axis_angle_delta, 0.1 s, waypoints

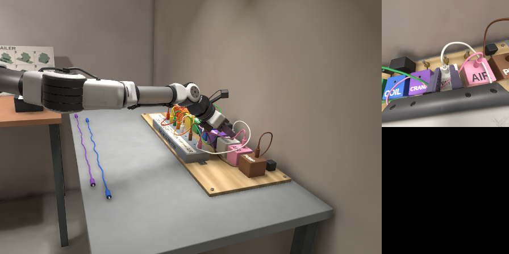R 1019 151 87, 71 29 -64, 38 -93 -1, 21. Base. Camera 839 -816 443, 4 94 -33, 100 -2 6

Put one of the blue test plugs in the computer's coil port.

position: -0.1 -0.1 0.1; rotation: 0.43 -0.90 -0.08 0.1
base: 0.0 0.1 0.0
